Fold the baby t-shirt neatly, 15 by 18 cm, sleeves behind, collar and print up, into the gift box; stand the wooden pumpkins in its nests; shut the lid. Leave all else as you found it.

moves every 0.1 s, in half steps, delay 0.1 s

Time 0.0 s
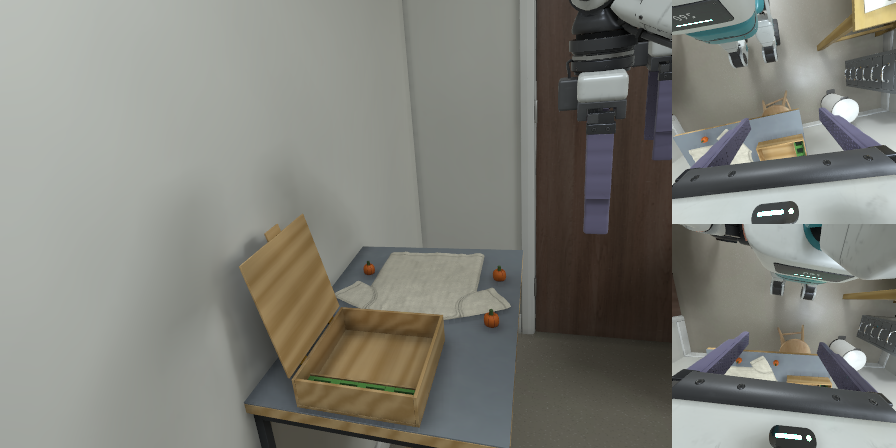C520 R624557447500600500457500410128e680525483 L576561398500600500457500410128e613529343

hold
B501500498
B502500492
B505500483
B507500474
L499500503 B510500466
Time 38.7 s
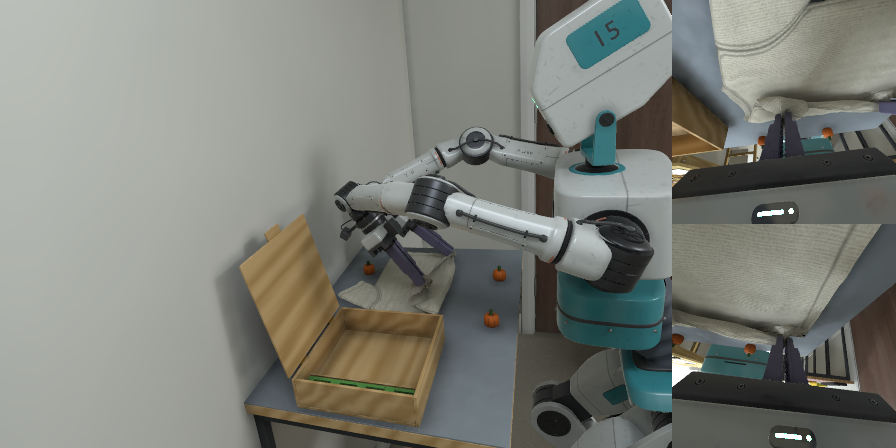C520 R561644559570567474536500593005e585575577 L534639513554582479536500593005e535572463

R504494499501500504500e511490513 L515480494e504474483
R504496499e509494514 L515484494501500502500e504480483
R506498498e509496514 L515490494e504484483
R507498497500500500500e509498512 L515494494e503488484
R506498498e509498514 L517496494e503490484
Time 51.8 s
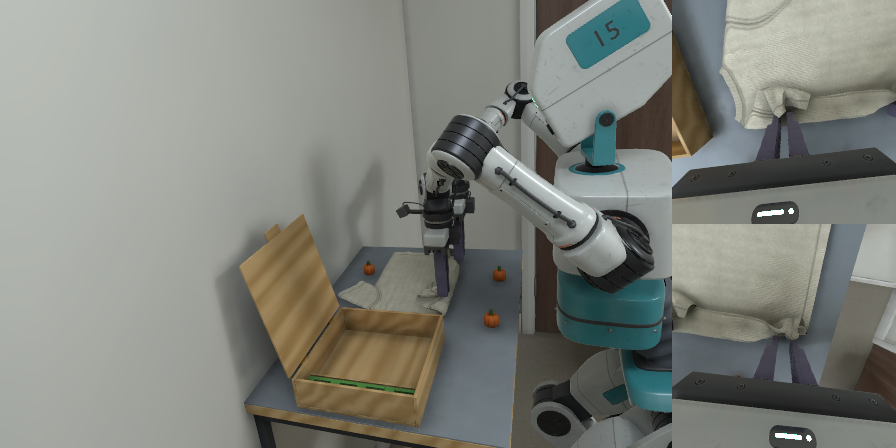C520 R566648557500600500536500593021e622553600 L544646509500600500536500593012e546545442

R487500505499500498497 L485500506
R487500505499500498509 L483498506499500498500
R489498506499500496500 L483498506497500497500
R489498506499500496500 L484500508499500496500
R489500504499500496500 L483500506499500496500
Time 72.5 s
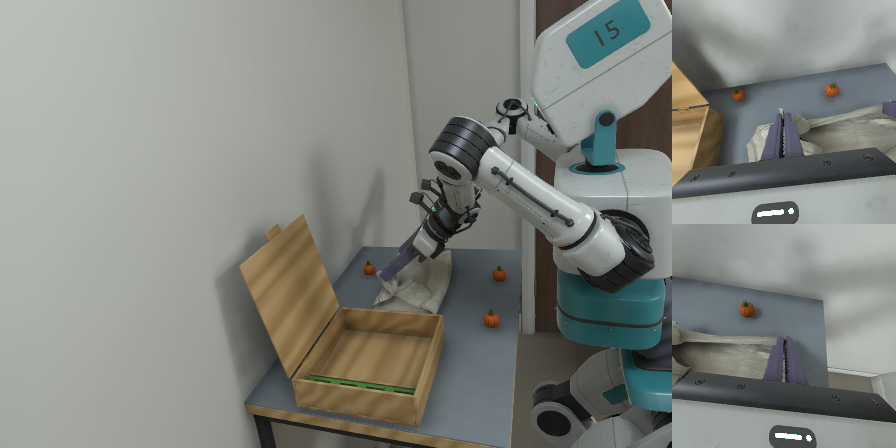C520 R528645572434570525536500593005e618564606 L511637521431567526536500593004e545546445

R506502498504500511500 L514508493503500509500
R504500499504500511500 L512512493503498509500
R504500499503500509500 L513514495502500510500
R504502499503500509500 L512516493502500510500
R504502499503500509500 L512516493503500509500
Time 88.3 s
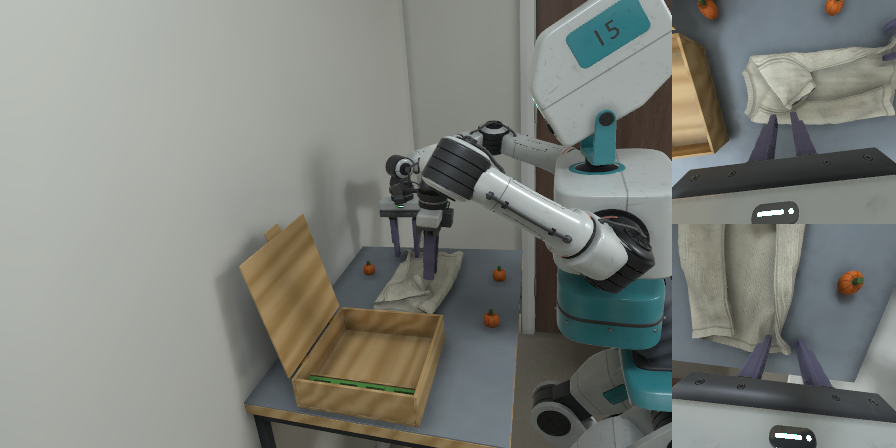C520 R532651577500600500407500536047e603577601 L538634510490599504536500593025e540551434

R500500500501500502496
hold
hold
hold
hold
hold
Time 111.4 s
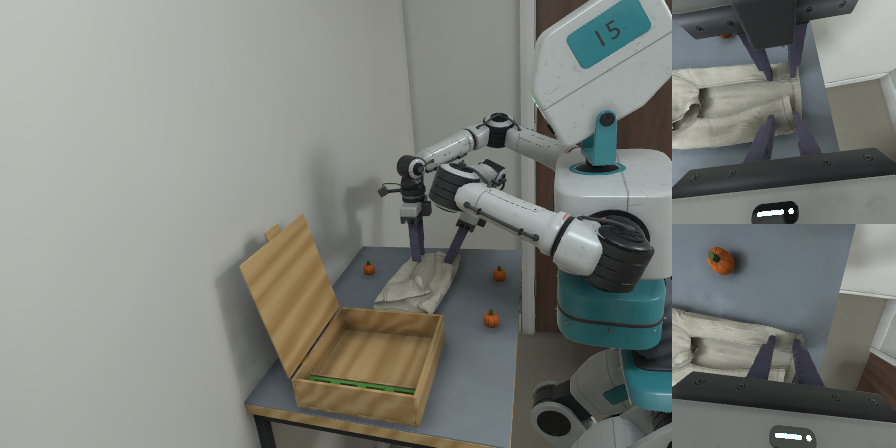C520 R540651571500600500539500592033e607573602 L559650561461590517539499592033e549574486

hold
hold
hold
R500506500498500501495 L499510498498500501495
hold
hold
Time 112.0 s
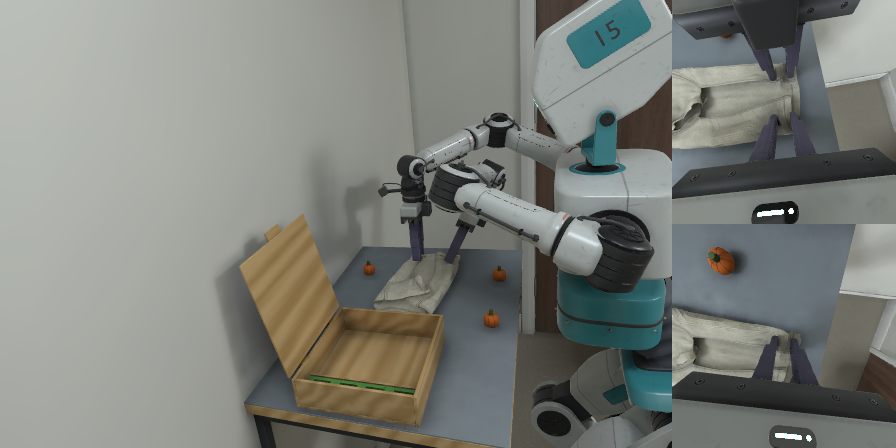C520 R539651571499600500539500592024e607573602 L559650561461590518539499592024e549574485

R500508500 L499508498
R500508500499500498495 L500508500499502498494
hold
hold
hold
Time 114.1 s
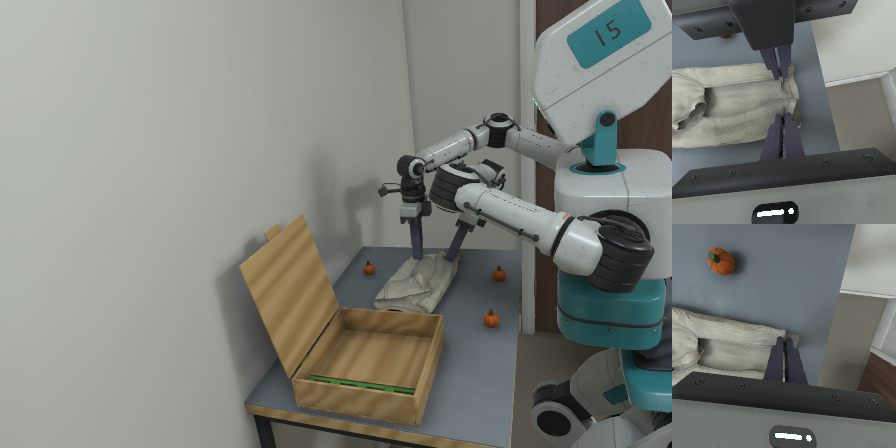C520 R539651571500600500540500592004e607573602 L559650561461591517540500592005e549574486

R501506502
hold
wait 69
R500496500 L499500498497500499500
R500488500 L499492498497498499500
R499482498 L499484498497498499495
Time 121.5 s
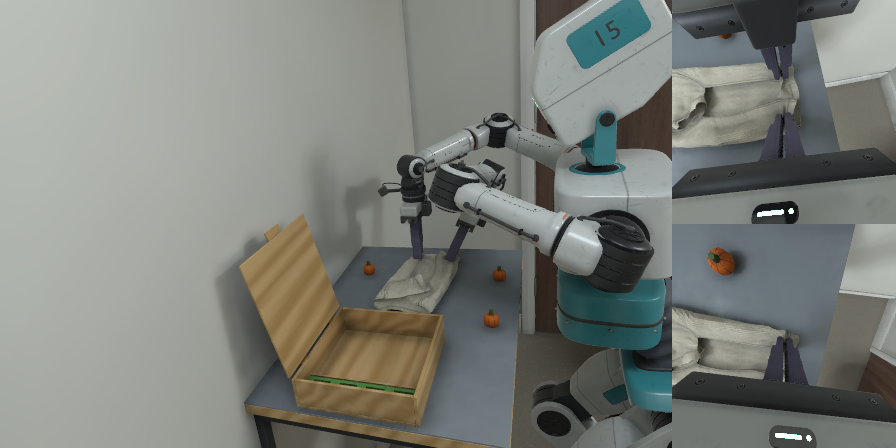C520 R539650571500600500540500592004e607573602 L559649561461591517540500592005e549574485

R499478496 L499480496
R498478494 L497478497
R498480494 L496480495
R498480494 L498480494
R497480493 L498480494
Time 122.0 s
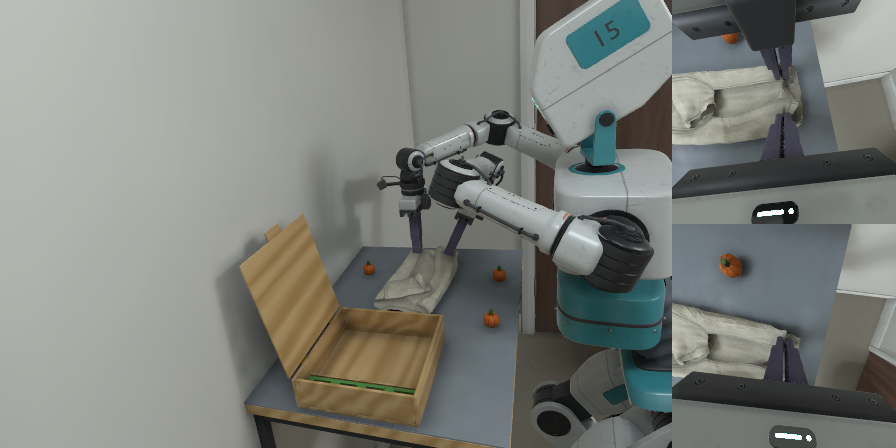C520 R539645570500600500540500592004e607570601 L559644560461591516539501592003e549572484

R497478493 L497478493
R495478491 L497478491
R494478489 L494476489
R493476488 L493476488
R494476485 L493476486500502500500
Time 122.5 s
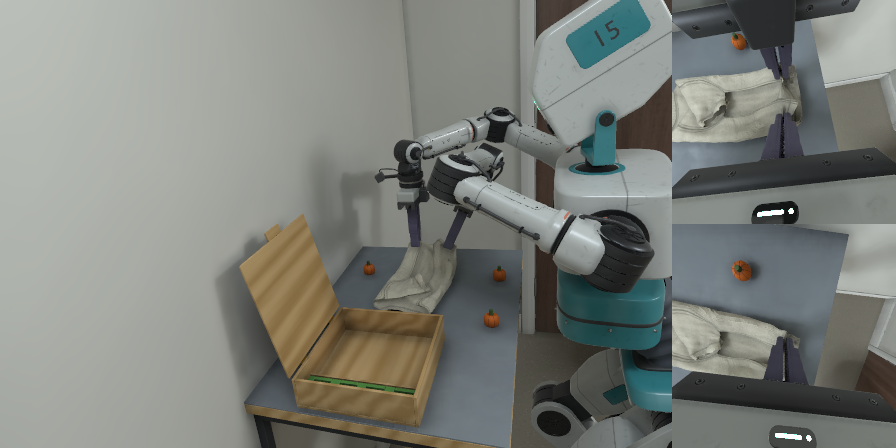C520 R538639568500600500540500592004e606568599 L558638558461591516539500592003e548569481

R494476483 L492476484
R491478482499502498500 L491478482
R491480482 L491480482
R490482480 L490482480500502500500
R490484480 L490484480
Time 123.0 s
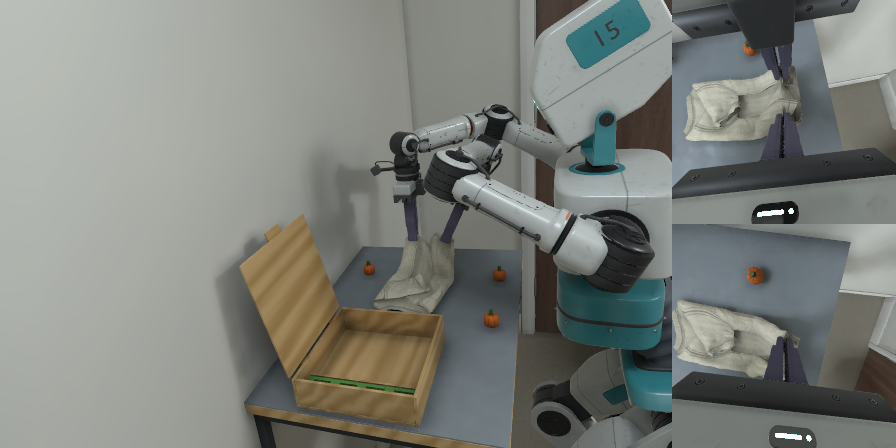C520 R536632563501600500540500591004e604565595 L555632553462591516540500592003e546565476

R490488480501502502500 L492488479
R490492480 L490492480
R490492478502502499500 L490492480502502499500
R489490476503502497500 L490492478
R489490476504502499500 L489492476503502497500
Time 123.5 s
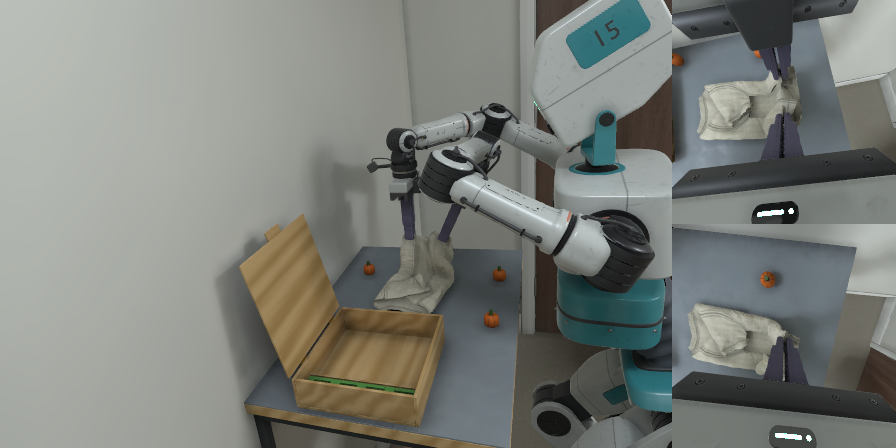C520 R533629558501600500542499591004e600564591 L553628548462591518541499591003e542563470

R489492476504502499500 L488492474503502497500
R488494474504502499500 L488494474503502497500
R488494473504500499500 L488494474506502498500
R488496473504500499500 L488494474506500498500
R488496474506502498500 L488496474506500498500
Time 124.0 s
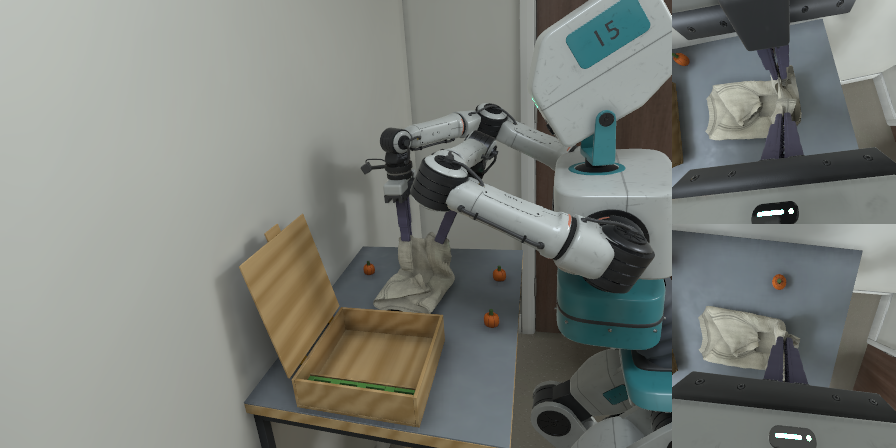C520 R530627551503600504543495590004e595562583 L550626541464591522543495590003e537563460

R489498476 L489498476505502496500
R489498476504502499500 L489500476503502497500
R490500478504502499500 L490502478504502499500
R488502479504502499500 L490502478506502498500
R489504481504502499500 L490504480505502496500
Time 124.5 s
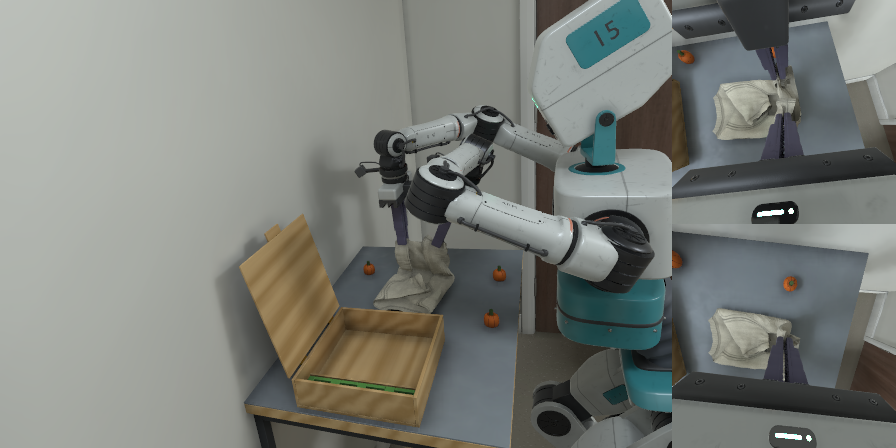C520 R527626544504600508544491589004e590562575 L546626534467590527544490589003e533565450

R490508480506502498500 L489506481505502496500
R490510480 L489508481506502498500
R491508482504500499500 L491508482506500498500
R494504489 L496504489
hold
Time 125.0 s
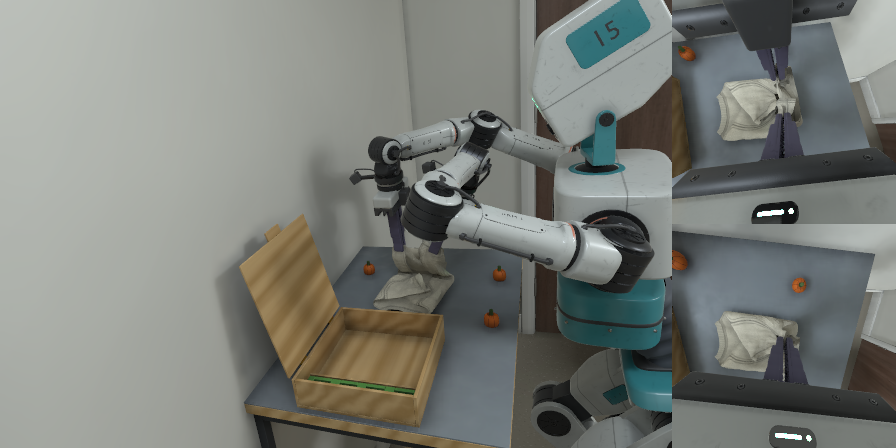C520 R524628538506599512545487588004e586564567 L544627529470590532545483588003e530569440

R501500502500502500500
hold
R500500500
R499500498 L500502500502502499500
R495502493 L495502493504502499500
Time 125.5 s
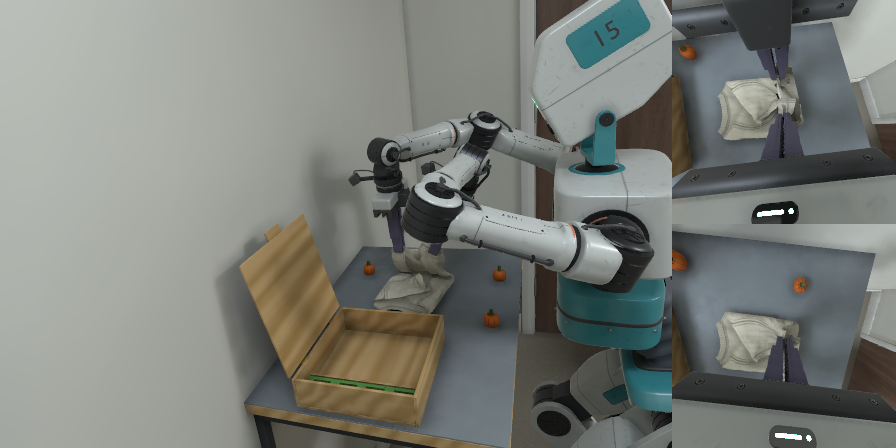C520 R524628538506599512545486588004e585564566 L543627528470590532544483588003e530569439

R493506488 L493504486507502497500
R492506484 L492506484509502497500
R492506484503500501500 L492506484507502497500
R492508484 L493506486506502498500
R492508484 L492508484505500496500
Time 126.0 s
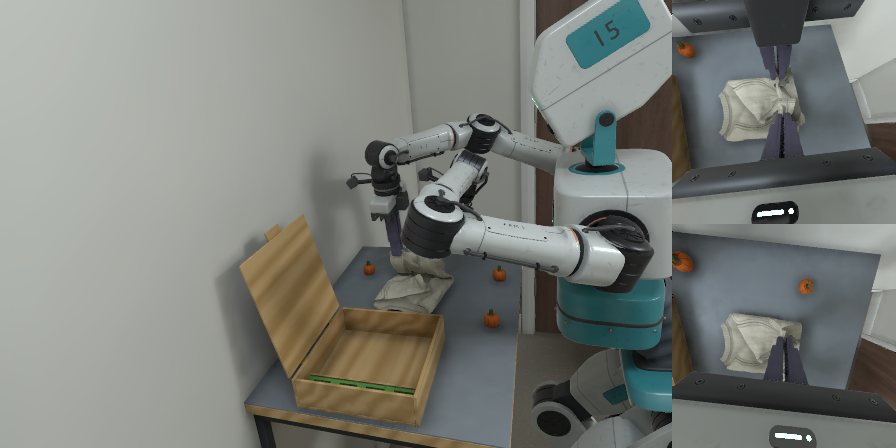C520 R522629535506599513545486588004e584565563 L542629525472588538546477586003e529572431

R490508485 L492508484507500495500
R492508484501502502500 L492506484507500497500
R492508484 L492508484506502498500
R492508484 L493510486505502496500
R493510486 L492510484507500495500
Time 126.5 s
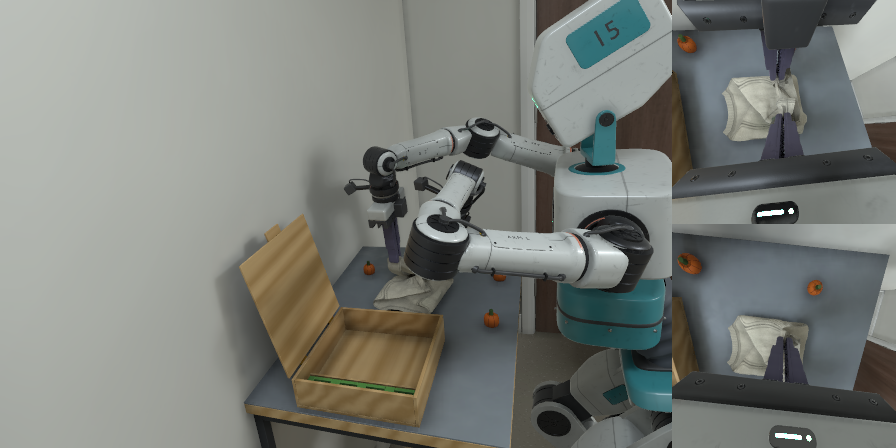C520 R520632530506599513546486587004e582567558 L540631520475586544546471584003e528577421

R493510486501500502500 L492508484507500497500
R492510484 L492510484506502498500
R492510484499502503500 L493510486505502496500
R490512485 L493512486507500495500e509512467
R493510486 L493512486507500497500
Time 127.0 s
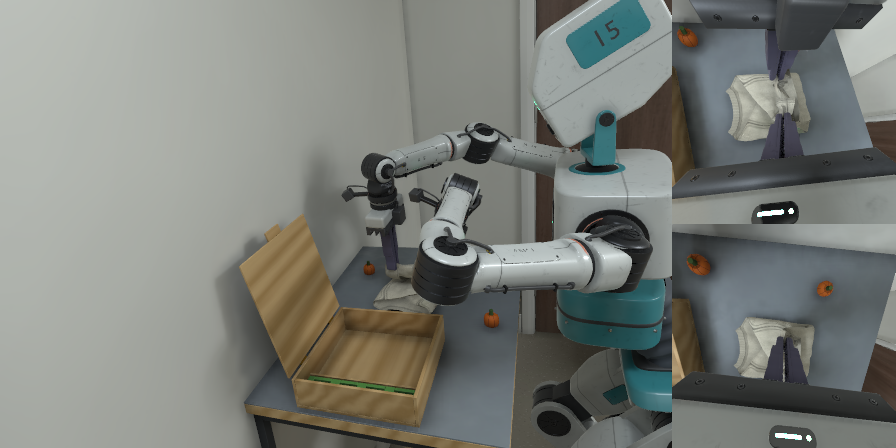C520 R518634526504599513547486587004e580569554 L537633516479585549545464582003e529582412

R493510486 L492512484507502497500
R492512484 L492512484505502496500
R492514484499502503500 L493512486505500496500
R493514488 L493512486505500496500
R497508493 L497508491504500499500
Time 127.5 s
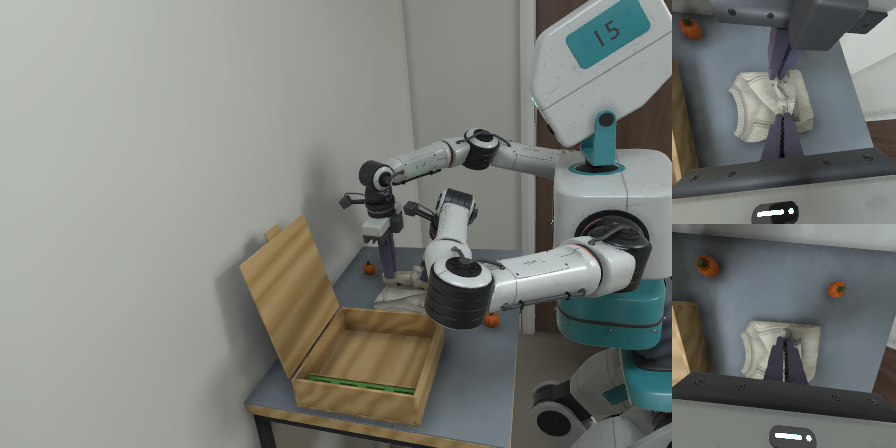C520 R515638522504599513548487587004e579572550 L535637512482582554544458579003e532587402

R499502496
hold
hold
hold
R500500500500500500510 L500500500501500497510
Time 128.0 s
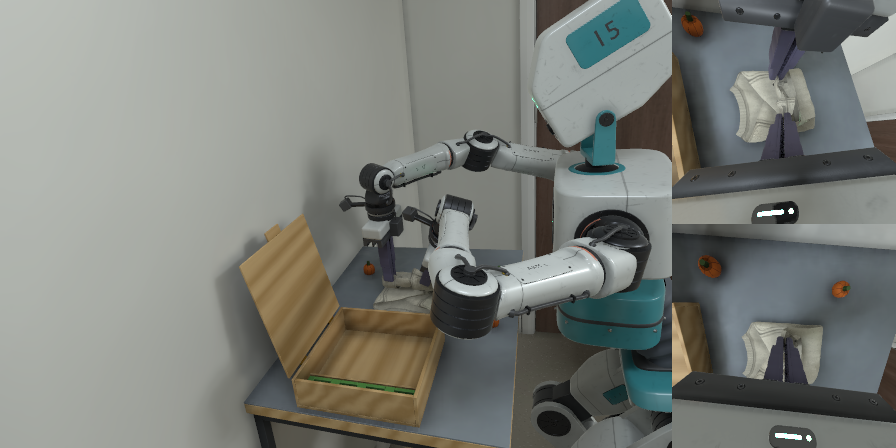C520 R515639521503599512548488587004e578572549 L535638511482581555544456578003e533588400

R500498500500500500514 L500500500501500497516
hold
L498498501
hold
hold
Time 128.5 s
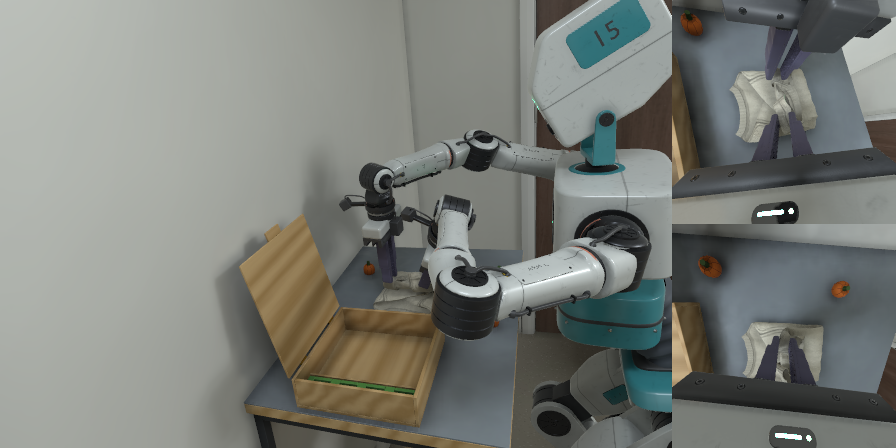C520 R515639521503599512548488587018e578572549 L534638511483581556544456578019e533588399

hold
R500500500500500500504 L500500500500500500503
R500498500
L502498499
R500494500 L502494499498500501500
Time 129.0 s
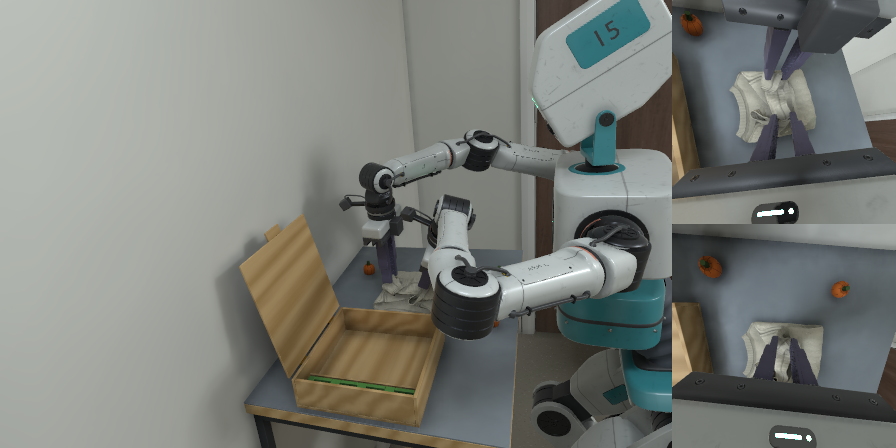C520 R515638521503599512548488587022e578572549 L534638511483581556544456578022e533588399

R500490500498500501500 L502490499
R500486500 L504486499497500503500
R500482500498500501500 L504482499495498504500
R502480499497498499500 L506482498493498503500
R503482501496498500500 L505482496493498503500
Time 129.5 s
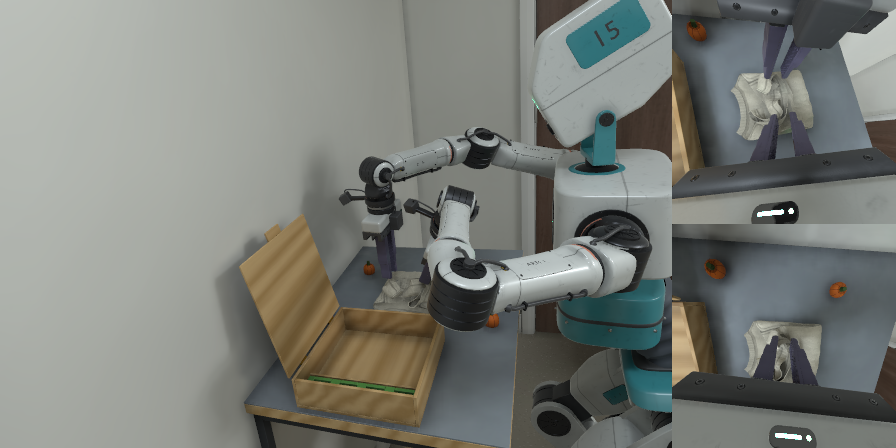C520 R515635521503599511548489587022e579571549 L535634510481583553544459580022e533586401

R503486501 L503486497493498505500
R503490501498500501500 L503490501491500505500
R503494503498498501500 L502494506491500503500
R505496509496498500496 L503498509491498505496
R508498516496498500500 L506500517489496506500
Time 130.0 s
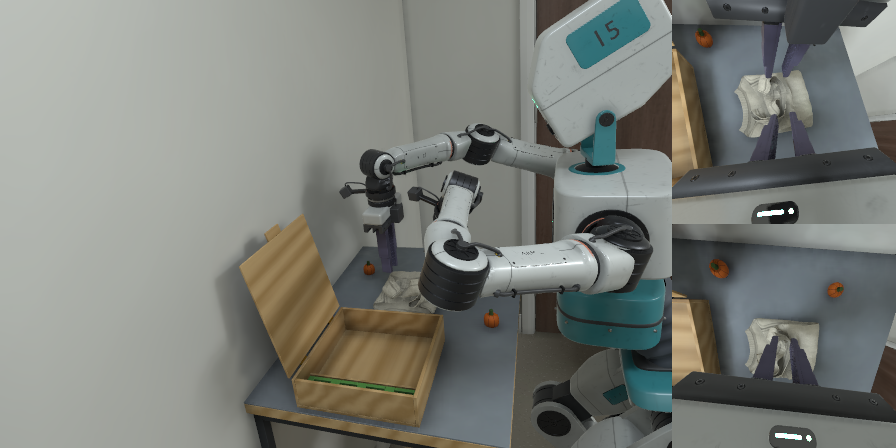C520 R516632521502600508546492588022e580569551 L536631511477586546544467583022e531581407

R512500521498498501493e512486532 L507498525488496507493
R514500527498496501500e514484537 L510498533488498507500
R516498530496496500493 L513500534488498507497
R516498530 L511500536488496507500
R515500529498498501500 L511498536488496507500
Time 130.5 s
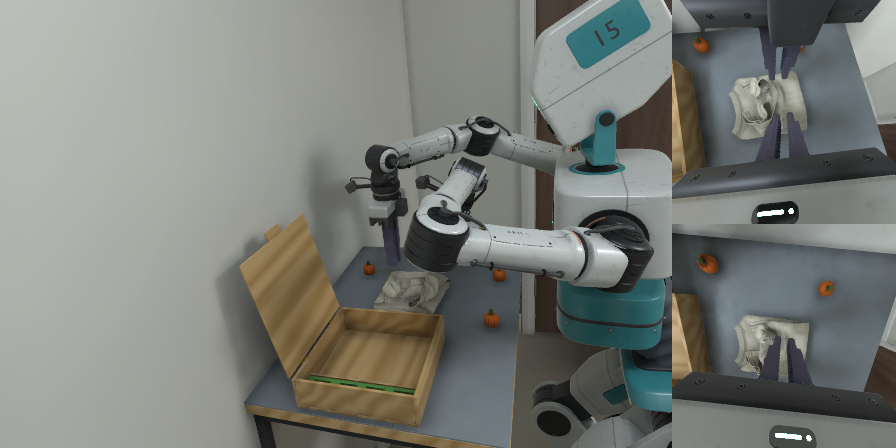C520 R519631528502600505544495590013e583566561 L539631518470589535544480588012e529574424

R514500527498496501500 L511500530489498504500e508474563
R514500525496496500497 L510502526491498503497
R510502520 L507502525493498505500
R508504516498498501500 L508504521493498505500
R507508514 L506506517493498503500
